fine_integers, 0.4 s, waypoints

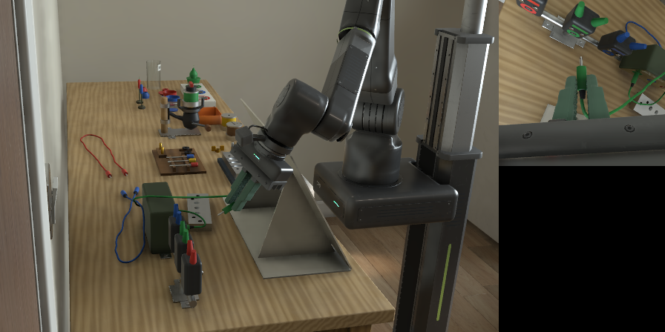R 506 352 186, 44 -18 -88, 45 -80 39, 11. Base. Camera 787 1460 692, -25 -90 -36, -97 25 4
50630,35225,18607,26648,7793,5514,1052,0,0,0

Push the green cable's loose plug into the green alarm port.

51485,36834,13132,25588,4496,7755,0,-2,0,-1
